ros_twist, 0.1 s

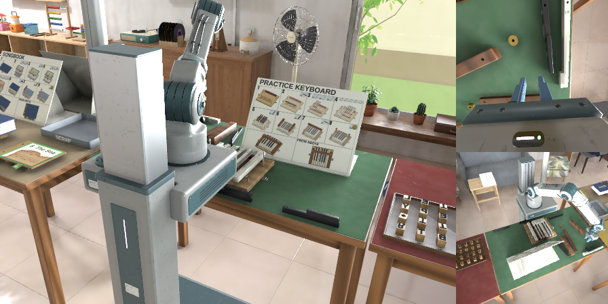R 589 286 869, -1 0 -100, 99 -10 -1, 25. Base. Camera -797 -585 1431, 81 41 -43, 46 -89 2

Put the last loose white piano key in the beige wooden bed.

twist: {linear: {x: 0.218, y: -0.033, z: -0.026}, angular: {x: -0.02, y: -0.02, z: 0.18}}
gripper: {position: 0.025}
cmd_vel: {linear: {x: 0.000, y: 0.000}, angular: {z: 0.00}}
